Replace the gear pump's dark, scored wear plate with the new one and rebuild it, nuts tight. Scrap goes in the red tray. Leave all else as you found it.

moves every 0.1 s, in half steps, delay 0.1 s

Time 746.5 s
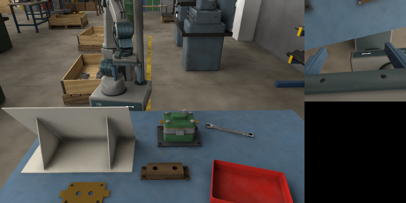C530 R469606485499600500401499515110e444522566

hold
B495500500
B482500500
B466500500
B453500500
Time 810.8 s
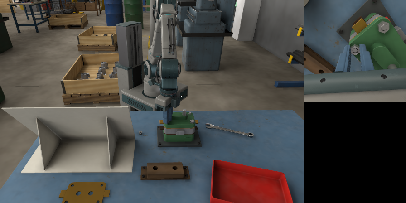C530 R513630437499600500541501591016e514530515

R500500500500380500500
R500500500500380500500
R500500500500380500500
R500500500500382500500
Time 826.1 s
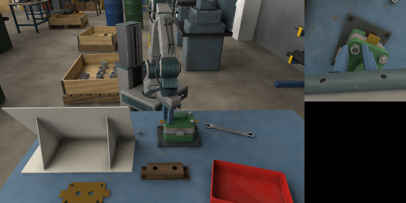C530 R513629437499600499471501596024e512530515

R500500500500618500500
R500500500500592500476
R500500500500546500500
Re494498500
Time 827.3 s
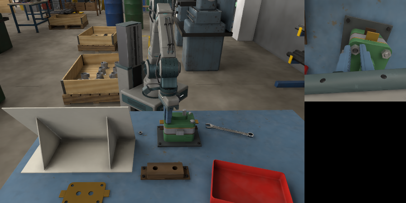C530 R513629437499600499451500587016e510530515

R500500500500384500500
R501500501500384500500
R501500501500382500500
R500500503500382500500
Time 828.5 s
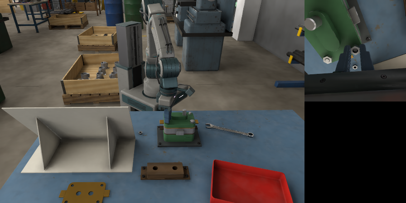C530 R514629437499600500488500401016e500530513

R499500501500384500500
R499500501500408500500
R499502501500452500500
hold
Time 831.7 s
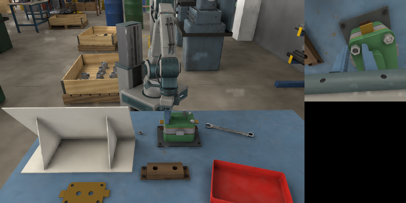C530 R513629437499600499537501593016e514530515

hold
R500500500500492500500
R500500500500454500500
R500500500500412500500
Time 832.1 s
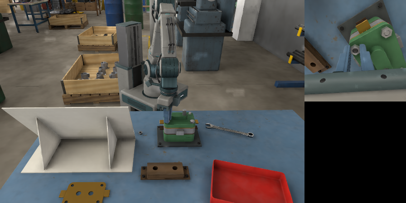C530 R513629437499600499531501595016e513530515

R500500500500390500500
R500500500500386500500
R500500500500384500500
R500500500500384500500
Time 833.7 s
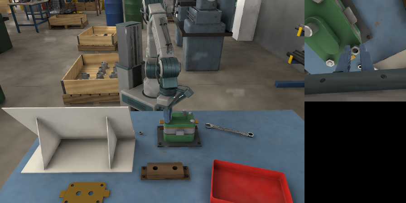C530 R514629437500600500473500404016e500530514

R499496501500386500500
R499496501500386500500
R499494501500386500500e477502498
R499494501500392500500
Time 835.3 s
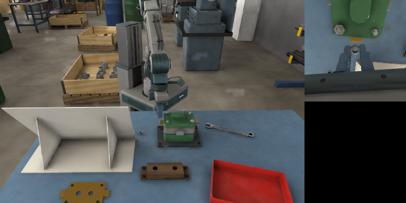C530 R503630447500600500497500400016e498527523

R457546542500618500500
R456548543499618501500
R456554543500618500500
R455560541500614500500
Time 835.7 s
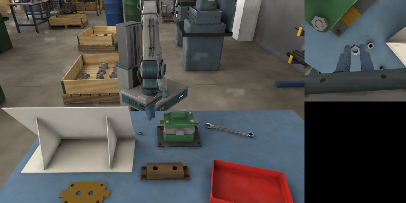C530 R493640456499600500423499436016e498526524

R461566535500600500500e488508478
R470566527500578500500
R482554516500544500500
R495536506500516500500
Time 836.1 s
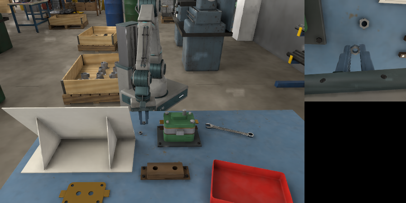C530 R486655463500600500400500498016e496528518

R500516500
hold
hold
R500502500500500500510
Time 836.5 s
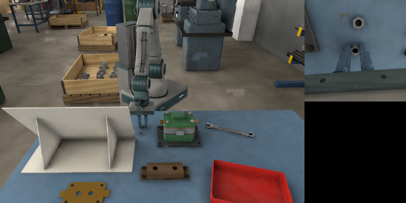C530 R486657463500600500400500499016e496529517

hold
hold
hold
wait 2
R504476498500510500500
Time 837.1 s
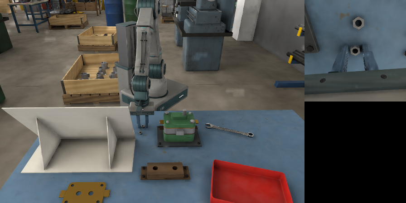C530 R486657463500600500400500499026e496529516

R508452497500526500500
R517442493500560500500
R525448490500592500500
R532454488500608500500
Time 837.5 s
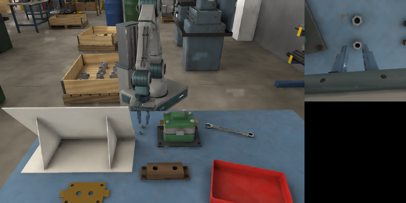C530 R489647462500600500408500538026e500526524

R533456487500614500500
R536458487500616500500
R537458485500616500500
R540458485499616499500
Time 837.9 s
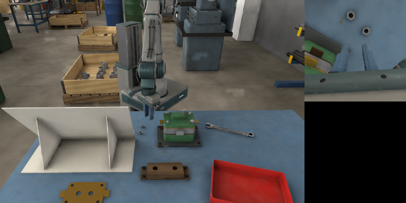C530 R497638459499600500465500594026e504525528

R543456482499614499500
R553450480500608500500
R561446477501596499500
R557450479500560500500
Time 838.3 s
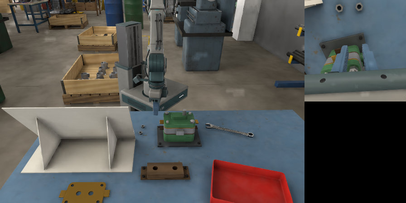C530 R506629455499600499533501595026e507524531

R546460482500524500500
R528478490
R510492495
hold
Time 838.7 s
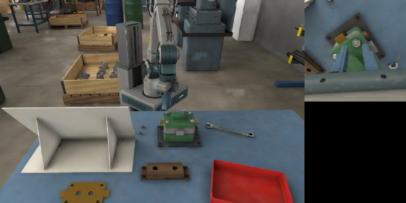C530 R514622452499600500549501587026e508524531

hold
R500522503
R500544503
R500546503500498500500
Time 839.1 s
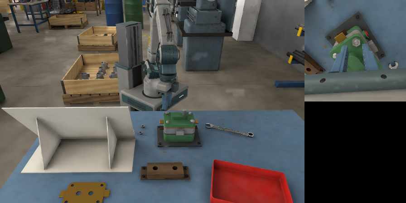C530 R513626453499600500549501587026e508525529

R500532500
R499518501e494502492
hold
hold
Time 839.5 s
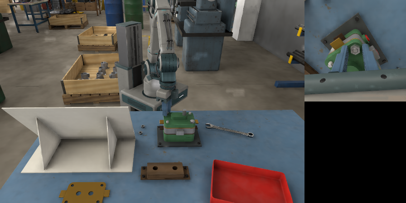C530 R513631453499600500549501587026e508525527

hold
R501498499500500500474
hold
R500500500
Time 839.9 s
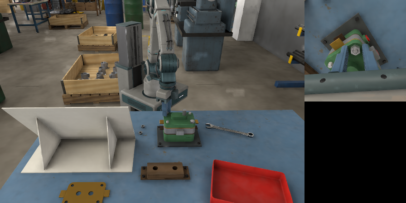C530 R514631453499600500549501587016e508525527

hold
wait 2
R500500500500452500500
R500500500500402500500
R500500500500376500500
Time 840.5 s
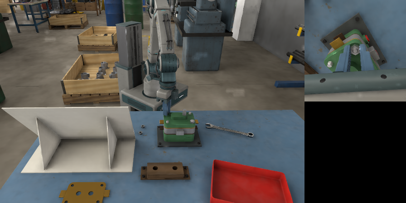C530 R514631453499600499528501596016e508525527

R500500500500376500500
R500500500500376500500
R500500500500376500500
R500500500500376500500
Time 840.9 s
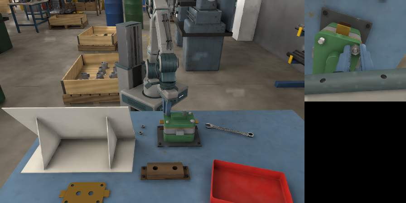C530 R514631452499600499434500575016e506525527

R500500500501376501500
R500500500501376501500
R499500501501376501500
R499500501500376500500
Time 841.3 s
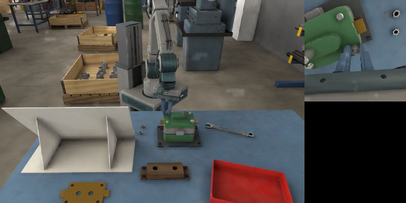C530 R514631452500600500400500496016e505525527

R499500501500378500500
R499500501500378500500
R499500501501376501500
R499500501501376501500e487500496
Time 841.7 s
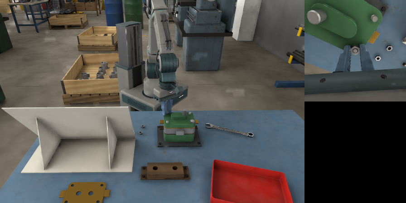C530 R514631452500600500440500420016e504525526

R499500501500376500500
R497500500500376500500
R497500500500376500500
R497500500499376501500
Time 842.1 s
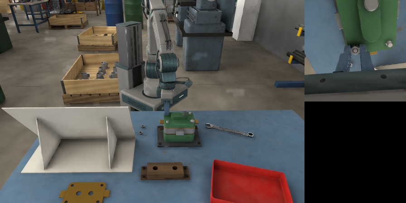C530 R514630453499600500513500401016e502525526

R497500500499376501500
R497500500500376500500
R499500499500386500500
R499500499500426500500
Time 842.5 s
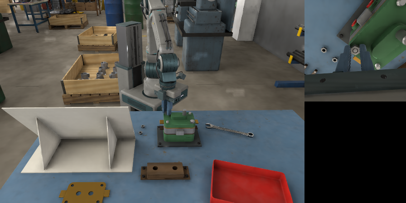C530 R514630453499600500590501456016e500525526

hold
hold
R499500499500500500500
hold
hold
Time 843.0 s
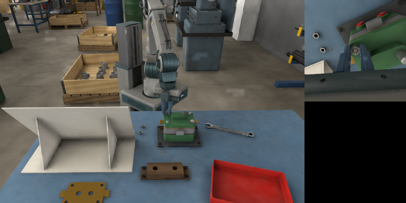C530 R514630453499600500595501469016e500525526

R499500499500502500510
R499500499500502500508
hold
hold
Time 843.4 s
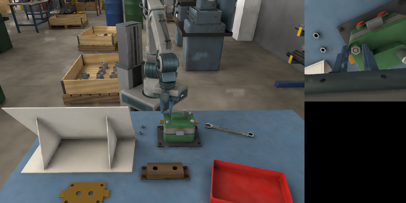C530 R513630452499600500595501468024e500525526

R500500500500508500500
R500500500500548500500
R500500500500592500500
R501500501499616501500
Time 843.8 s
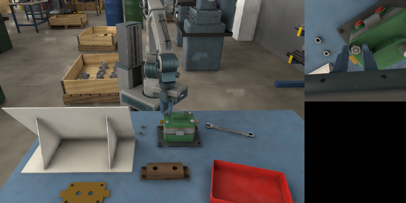C530 R513631452499600500579501439024e501525526

R501500501500622500500
R500500500500622500500
R499500499500622500500
R500500500500622500500
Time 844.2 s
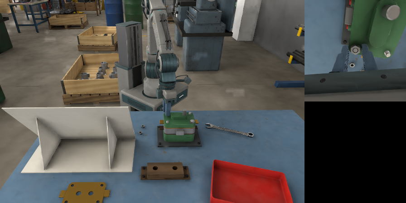C530 R513631452499600500504500400024e503525526

R500500500500622500500
R500500500500620500500e500500500
R500500500500620500500
R500500500500622500500
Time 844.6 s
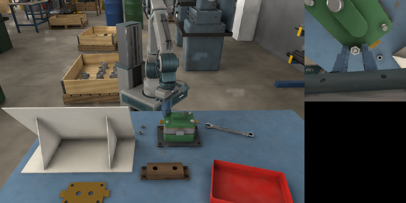C530 R513631453499600500426499433024e503525526

R503500500500622500500
R500500500500622500500
R497498500500620500500
R500498500500620500500
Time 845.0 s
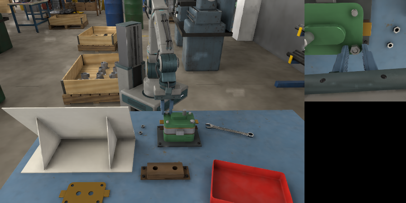C530 R513630453499600500403499524024e505525527

R501500499500622500500
R500502500500622500500
R500500500499622499500
R500500500499620499500
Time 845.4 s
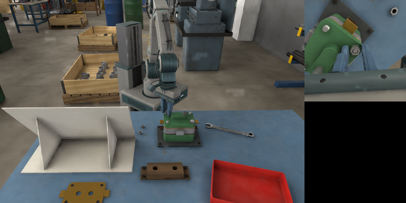C530 R514631452499600500447500585024e507525527

R500500500500620500500
R500500500500622500500
R500500500500622500500
R499500501500622500500
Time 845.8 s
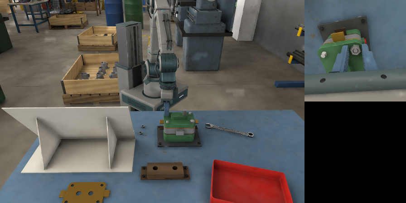C530 R514631453499600500530501595024e508525527

R500500500500612500476e500500500
R500500500500572500500
hold
R499498499500506500500
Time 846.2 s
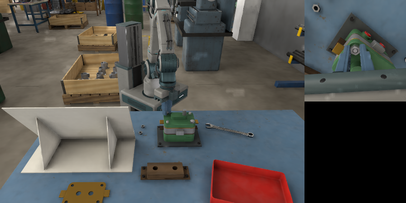C530 R514631453499600500575501566016e509525527

R499498499500492500500
R499498499499452501500
R499498499499408501500
R499498499500384500500
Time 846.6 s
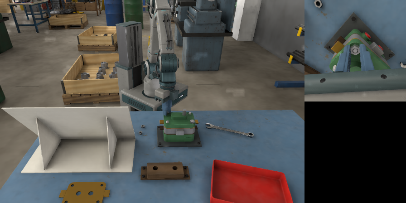C530 R514631453499600500550501586016e508525527

R500498500500378500500
R500498500500378500500
R500498500500378500500
R500498500500378500500
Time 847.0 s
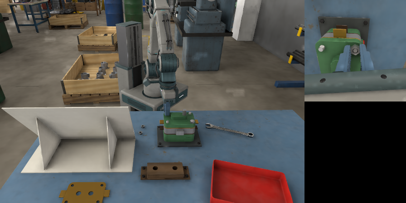C530 R514631453499600500456500590016e507525527

R500498500500378500500
R500498500500378500500
R500498500500378500500
R500498500500380500500
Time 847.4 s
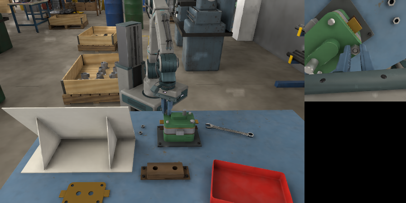C530 R514630453500600500403500523016e506525527

R499498501500380500500
R499498501500378500500
R499498501500378500500
R499498501500378500500e486500498
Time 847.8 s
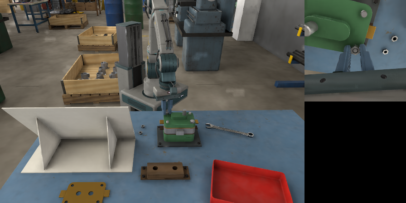C530 R514630453500600500413500450016e505525527

R499498501500378500500
R499498501500380500500
R499498501500380500500
R499498501500378500500
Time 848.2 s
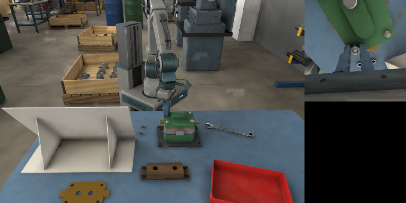C530 R514630453500600500483500402016e502525526

R499498501499378501500
R499498501499378501500
R497498500500380500500
R497498500501380501500
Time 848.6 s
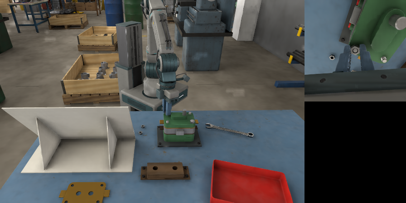C530 R514630453499600500564500423016e501525526

R499498499500386500500
R500498500500426500500
hold
R500500500499496501500
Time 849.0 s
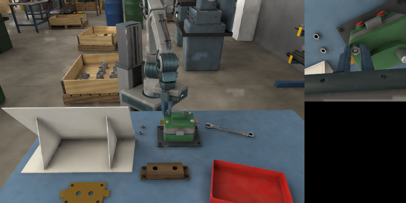C530 R514630453499600500595501468016e500525526

hold
R499500499500500500500
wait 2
R497500500500500500510
R499500499500500500508
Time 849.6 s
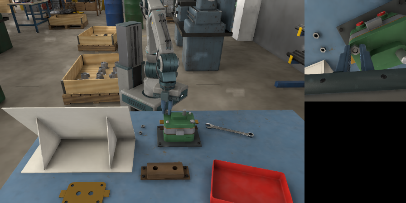C530 R514630453499600500595501468016e500525526

hold
hold
R501500501500508500500
R500500503500548500500
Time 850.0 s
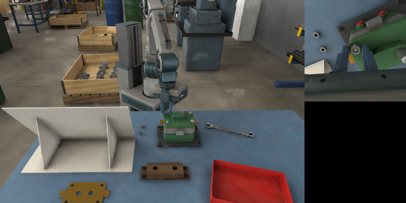C530 R513630452499600500594501466024e500525526

R500498500500592500500
R500498500500616500500
R500500500500622500500
R500500500500622500500
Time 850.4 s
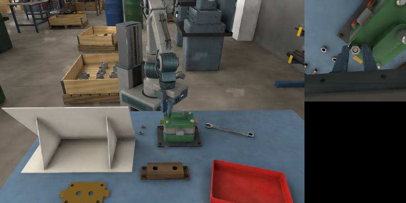C530 R513630453499600500556500417024e502525526

R500500500500622500500
R500500500500622500500
R500500500500620500500
R500500500500620500500e500502500
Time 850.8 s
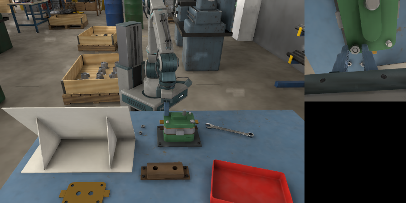C530 R513630453499600500462499408024e504525527

R500500500500622500500
R497500500500622500500
R500500500500620500500
R500500500500622500500
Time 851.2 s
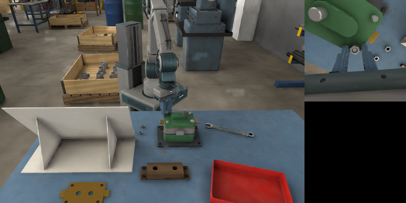C530 R513630453499600500405499470024e504525527

R500500500501622499500
R501500499500622500500
R500500500500620500500
R500500500500620500500
